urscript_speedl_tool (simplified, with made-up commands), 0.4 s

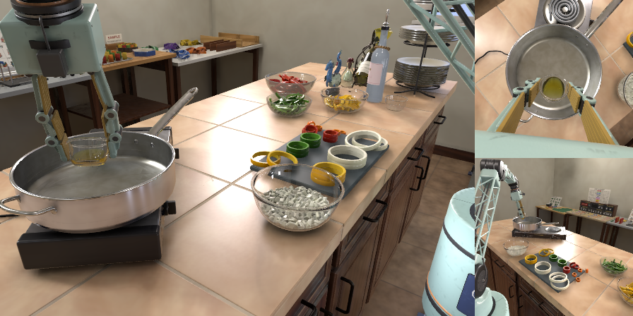R -274 273 629, -3 97 26, 99 -1 15, 71. Base. Camera 493, 0 43 90, 100 0 0

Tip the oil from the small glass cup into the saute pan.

speedl(in_tool([0.019, 0.000, 0.026, 0.01, -0.69, 0.00]), a=5)
rq_move(174)
set_base([0.000, 0.000, 0.000])
